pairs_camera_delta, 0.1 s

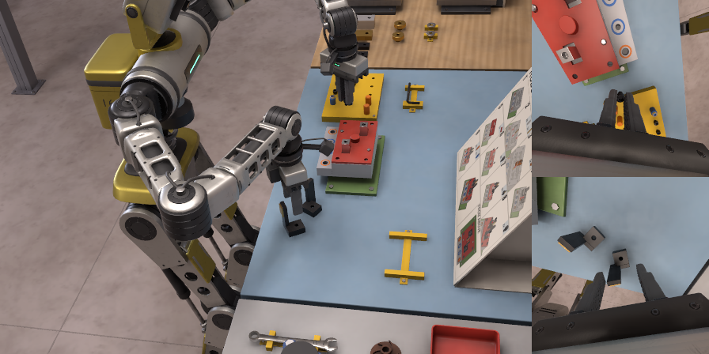R 58 51 1546, 12 75 65, 30 59 -75, 50. L 197 -197 1761, 12 75 65, -71 -39 58, 12. Base. Camera 2017, -12 -75 -65

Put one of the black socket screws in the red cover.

R: position x=+0 y=+0 z=+0 | L: position x=-5 y=+22 z=-26 rotation rx=-2.2 ry=-14.8 rz=-13.3 grip=-12 | base forward=+0 left=+0 turn_left=+0.0
